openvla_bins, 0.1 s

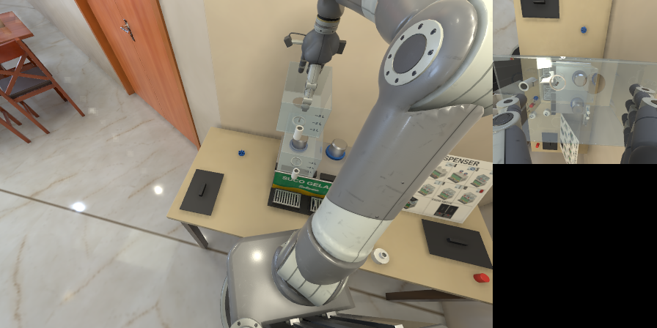R 207 -260 682, -1 56 83, 23 -80 55, 152, tips 0 -98 170, 30 103 172, 0 103 172, -30 103 172. Base. Camera 921, 0 -57 -82

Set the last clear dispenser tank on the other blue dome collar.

146 134 124 128 128 128 255 128 128 128 128 128 128 128 128 128 128 128 128 128 128 128
